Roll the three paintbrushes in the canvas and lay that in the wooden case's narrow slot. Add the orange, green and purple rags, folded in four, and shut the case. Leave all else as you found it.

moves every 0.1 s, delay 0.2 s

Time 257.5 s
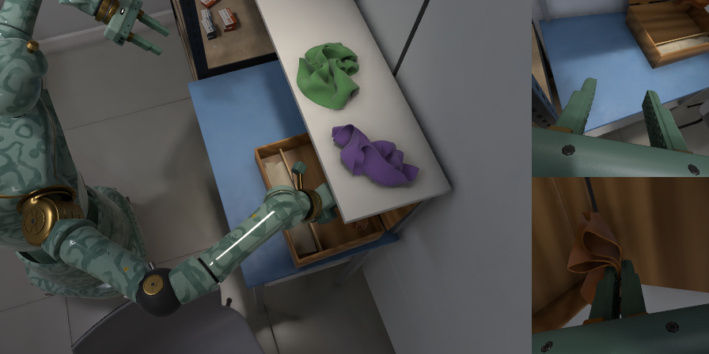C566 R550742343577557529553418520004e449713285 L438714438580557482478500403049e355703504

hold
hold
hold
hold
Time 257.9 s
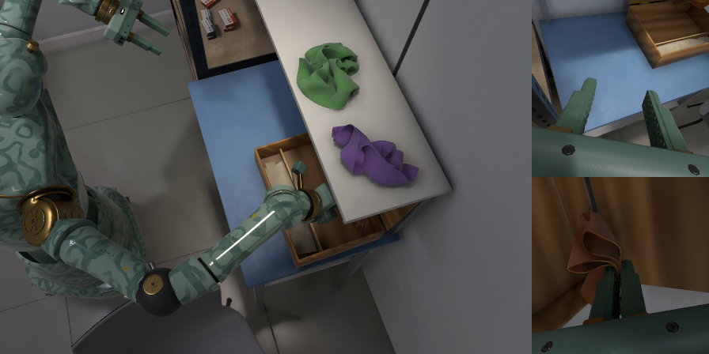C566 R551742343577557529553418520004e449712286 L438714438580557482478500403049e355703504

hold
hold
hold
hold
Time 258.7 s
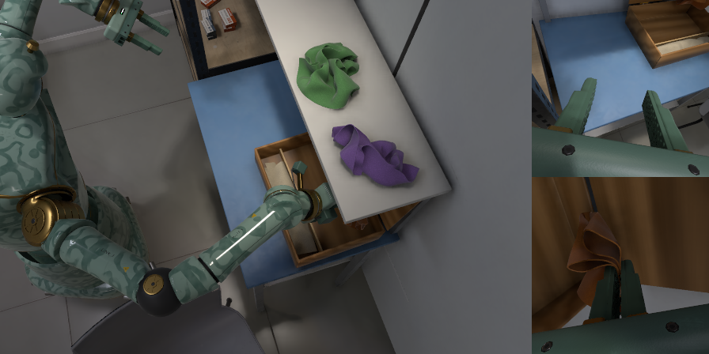C566 R550742343577557529553418520004e449713286 L438714438580557482478500403049e355703504

R502512501497500508500
R502512500497500507500
R502513500497500507500
R502513500497500508500
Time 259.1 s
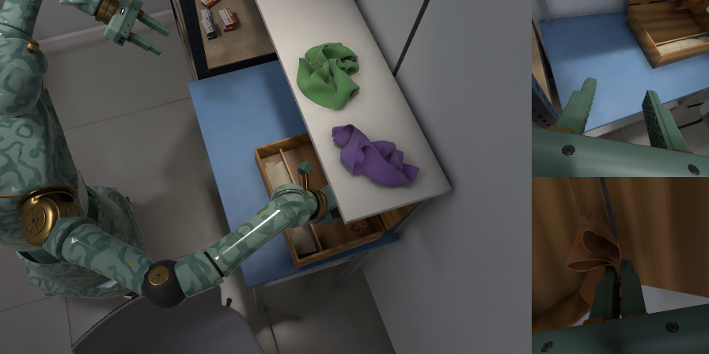C566 R552747344570566527561425523004e452712290 L438714438580557482478500403049e355703504

R502512500497501508500
R502512501497501507500
R501512501497500507500
R499512499497500507500
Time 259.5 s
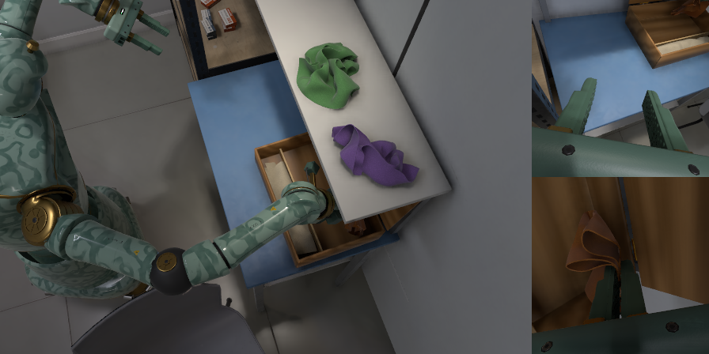C566 R553753344563574524569433526004e455713296 L438714438580557482478500403049e355703504

R497510498497500506500
R495510499498500505500
R495510499498500505500
R496510498498500506500
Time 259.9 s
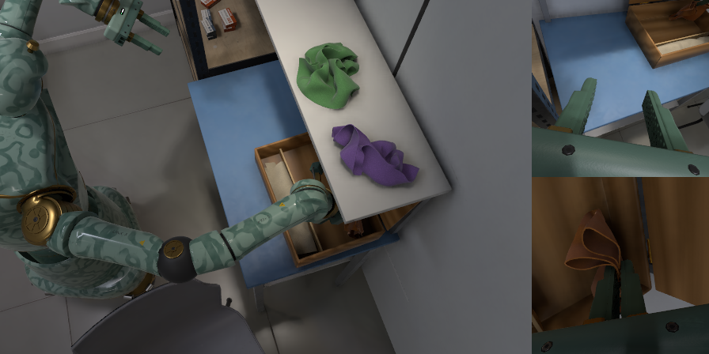C566 R553758344555581521575441529004e457714302 L438714438580557482478500403049e355703504

R496509499498500505500
R497505499499500503500
hold
hold
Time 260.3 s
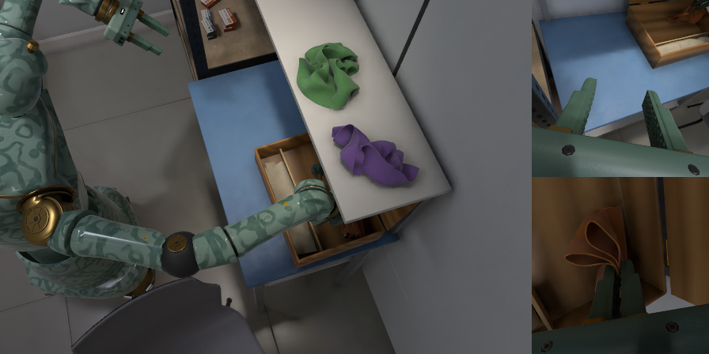C566 R551762343549585519580447530004e458715304 L438714438580557482478500403049e355703504

R499500500
hold
hold
hold
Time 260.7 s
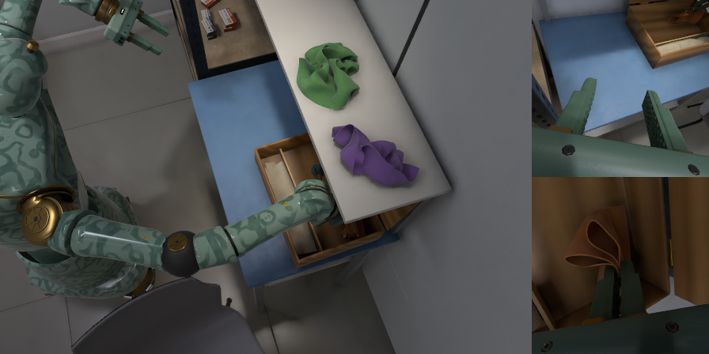C566 R551763343548586519580448530004e458715304 L438714438580557482478500403049e355703504

hold
R495502498499500501500
R492504497499500503500
R490506496499500503500
R490506496499500503500
R490506496499500503500
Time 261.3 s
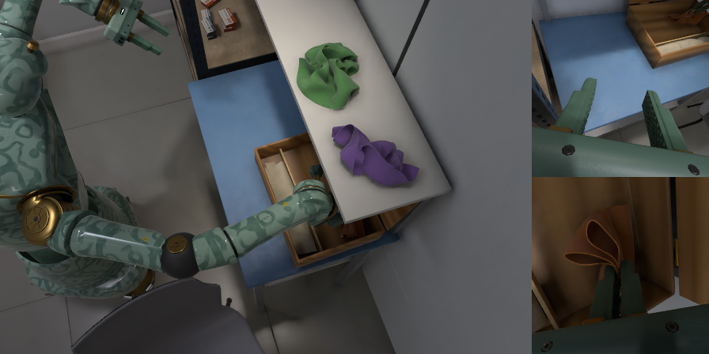C566 R550764343547586518581450531004e458715303 L438714438580557482478500403049e355703504

R490505496499500503500
R489506496499500503500
R489506496498500503500
R491507496498500504500
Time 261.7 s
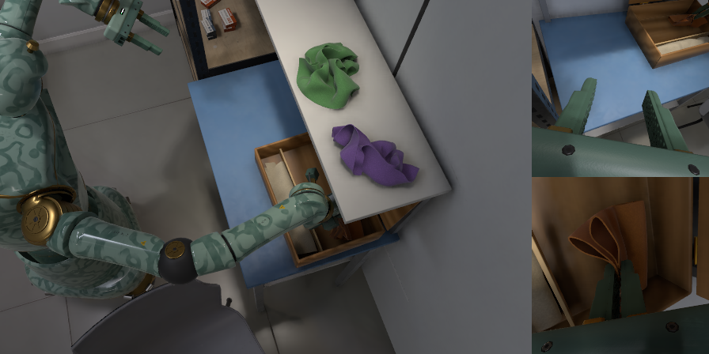C566 R546767341544588517583453531004e457715300 L438714438580557482478500403049e355704504

R492508497499500504500
R492509497499500504500
R492509497499500503500
R496508498499500502500
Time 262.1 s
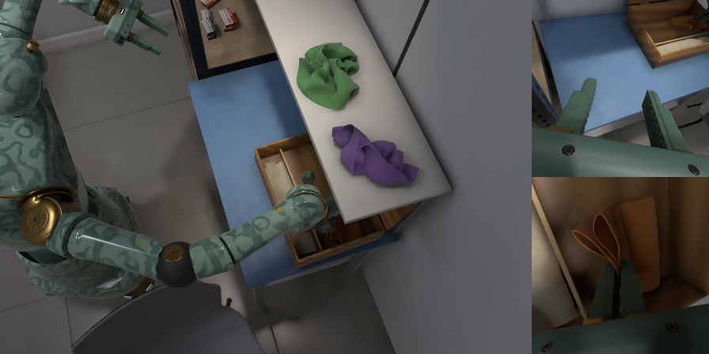C566 R542770340539591515585458532004e456715299 L438714438580557482478500403049e355703504

R499506499499500501500
R501505501499500501500
R501505501
R501506500500500501500
